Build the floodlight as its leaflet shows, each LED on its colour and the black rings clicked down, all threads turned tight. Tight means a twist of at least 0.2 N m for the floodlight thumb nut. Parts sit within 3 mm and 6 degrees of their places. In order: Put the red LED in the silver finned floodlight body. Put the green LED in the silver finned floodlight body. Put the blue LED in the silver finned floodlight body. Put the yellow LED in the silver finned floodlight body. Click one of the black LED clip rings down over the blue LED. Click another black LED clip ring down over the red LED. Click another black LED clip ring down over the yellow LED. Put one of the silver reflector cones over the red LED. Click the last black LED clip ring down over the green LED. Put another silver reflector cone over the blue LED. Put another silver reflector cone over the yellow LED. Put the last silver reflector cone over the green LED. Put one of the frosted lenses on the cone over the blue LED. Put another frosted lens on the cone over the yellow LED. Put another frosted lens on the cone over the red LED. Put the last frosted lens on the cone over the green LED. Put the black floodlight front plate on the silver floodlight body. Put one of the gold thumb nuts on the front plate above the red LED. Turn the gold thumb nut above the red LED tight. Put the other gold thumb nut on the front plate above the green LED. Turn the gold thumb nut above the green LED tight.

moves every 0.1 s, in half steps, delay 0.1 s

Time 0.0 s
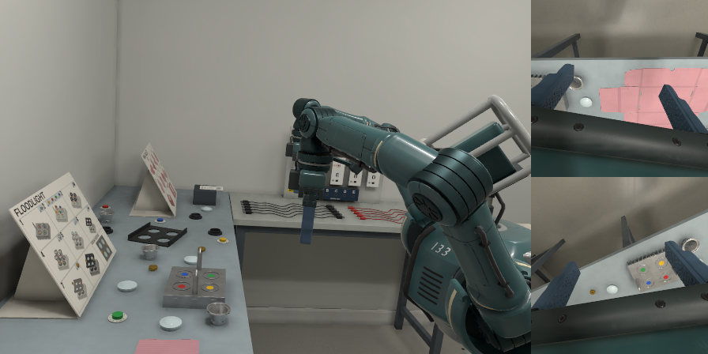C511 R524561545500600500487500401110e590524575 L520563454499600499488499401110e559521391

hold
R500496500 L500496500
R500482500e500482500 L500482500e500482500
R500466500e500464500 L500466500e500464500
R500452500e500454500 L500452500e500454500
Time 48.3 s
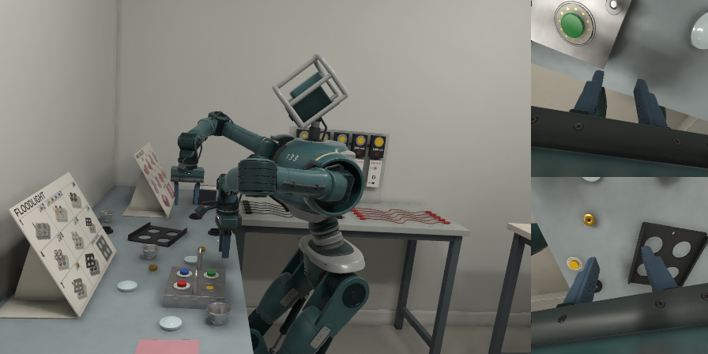C511 R434599614501600500401500483055e451532684 L475620560499600500477500597040e494544489

R472500594502500501500 L530502594501536498500
R479500570 L528502587501534498500
R486498546 L524504577500530500500
R492500522 L518504558500522500500
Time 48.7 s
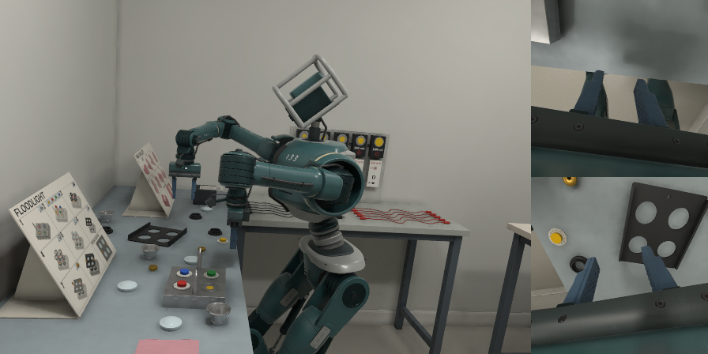C511 R429599632500600500401500483055e459537699 L481620579500600500503500600040e482544505

L511502537501514498500
R501500498500500500500 L506500516
hold
hold
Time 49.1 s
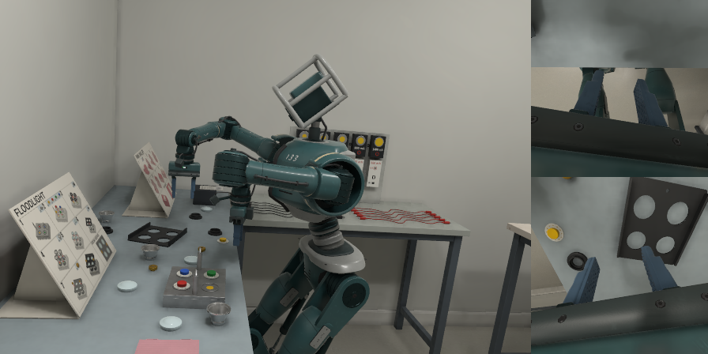C511 R429599633500600500402500483055e460537701 L483621586501600500511500599040e478545514

hold
B500498499
B501494496
B502487492
B502481487
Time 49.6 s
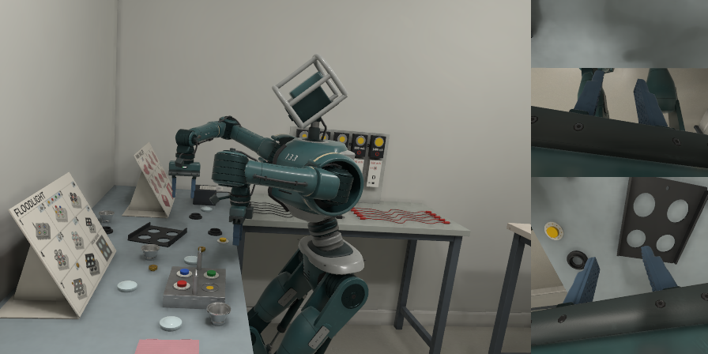C511 R429599635500600500401500484055e460537702 L483621588500600500512500599040e477545515

B503475483
B503470480
B504466478
B504464477
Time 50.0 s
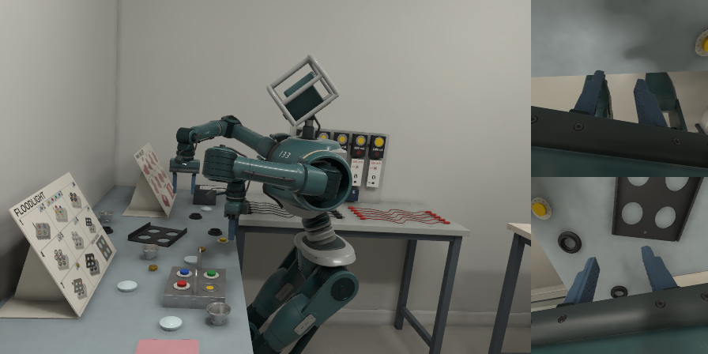C511 R426599652500600500401500489055e461537715 L478621601501600500517500599040e469545528

B504464476
B504465477
R500500500 B504467478
B504471481
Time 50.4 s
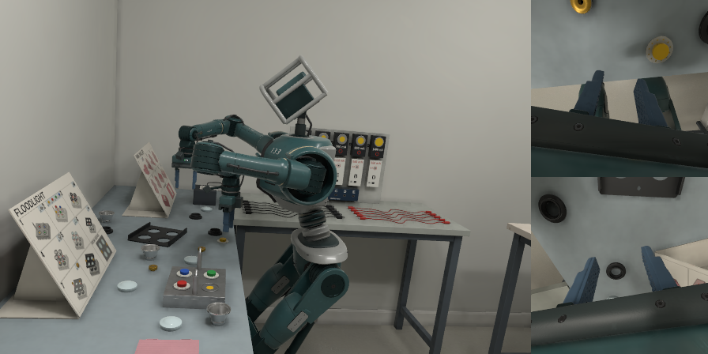C511 R424599674500600500400500495055e464537734 L472621620501600500524500597040e459545547

B503475484
B502481487
B501487491
hold
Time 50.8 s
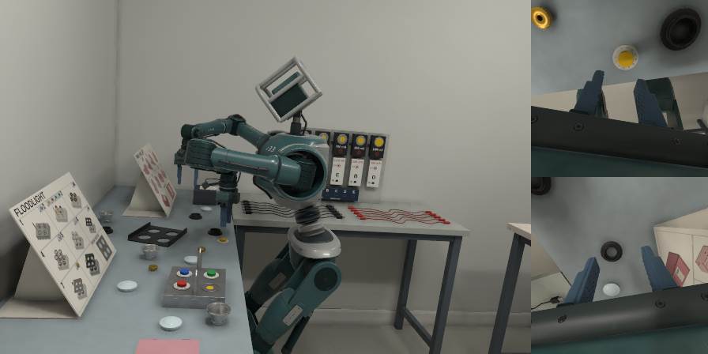C511 R424599688500600500400500500055e466537748 L469621633501600500528500596040e452545561

hold
hold
hold
hold
